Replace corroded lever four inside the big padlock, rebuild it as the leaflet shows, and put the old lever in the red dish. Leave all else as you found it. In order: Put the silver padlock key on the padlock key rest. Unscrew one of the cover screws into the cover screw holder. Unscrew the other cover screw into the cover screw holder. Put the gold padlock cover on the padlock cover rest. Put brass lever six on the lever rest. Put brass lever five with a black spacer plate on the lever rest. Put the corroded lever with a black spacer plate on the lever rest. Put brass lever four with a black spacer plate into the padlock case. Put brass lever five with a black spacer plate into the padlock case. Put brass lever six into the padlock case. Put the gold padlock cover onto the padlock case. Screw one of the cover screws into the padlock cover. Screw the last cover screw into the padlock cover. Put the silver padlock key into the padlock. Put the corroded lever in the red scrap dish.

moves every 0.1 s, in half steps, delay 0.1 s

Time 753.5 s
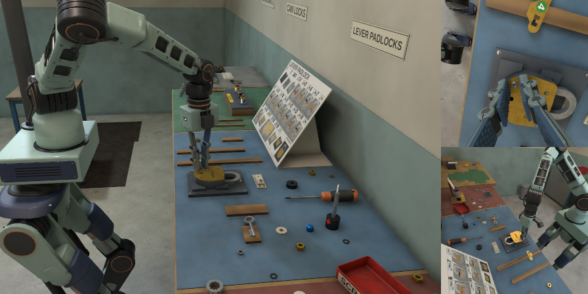C525 R485631502500600500590500543017e431516448

R500500500500604500500e492464538
R499500501500600500500
R500500500500576500500
R500502500500548500500
R500502500500524500500
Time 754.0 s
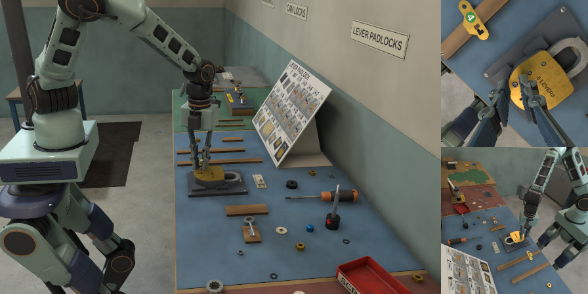C525 R485631502500600500592500461017e430508458

hold
hold
R499502499500498500491
hold
hold
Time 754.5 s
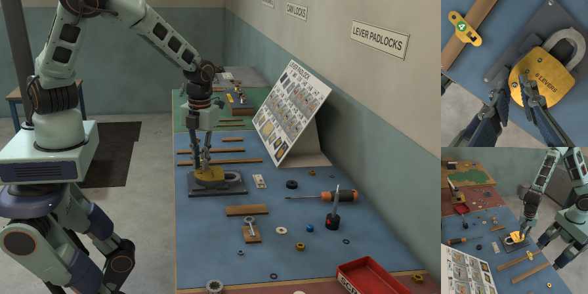C525 R485631502500600500589500455012e430508459

hold
R500500500500498500500
R500500500500484500497
R500500500500464500500
R500500500500434500500
